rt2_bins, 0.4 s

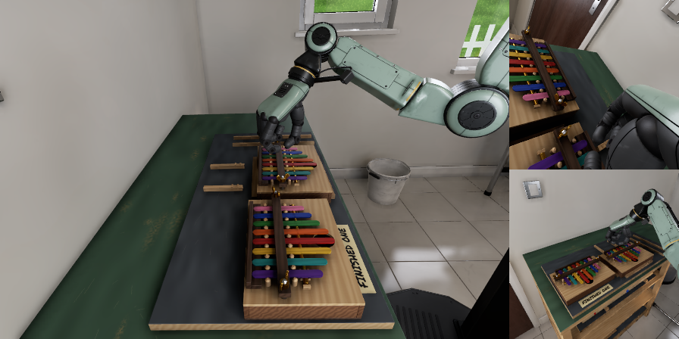R 561 36 136, 1 0 -100, 62 78 0, 5, tips 22 39 129, 24 73 131, 8 52 89, -13 49 79. Camera 431 629 434, 28 -82 -50, -95 -30 -3

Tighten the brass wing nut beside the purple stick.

0 121 155 114 128 127 223 244 128 128 128 128 128 128 128 128 128 128 128 128
